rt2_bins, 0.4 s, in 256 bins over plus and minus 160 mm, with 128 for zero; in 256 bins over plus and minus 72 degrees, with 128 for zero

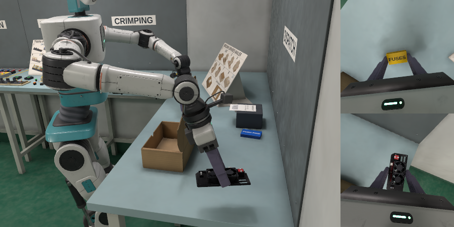R 445 -642 110, 35 -7 -94, -18 -98 1, 61. L 514 -1 16, 10 -13 -99, 78 62 0, 69. Base. Camera 213 -1269 564, 14 91 -38, 98 -18 -5

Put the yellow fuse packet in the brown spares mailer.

0 39 147 145 128 129 162 145 128 128 128 128 128 128 126 128 128 128
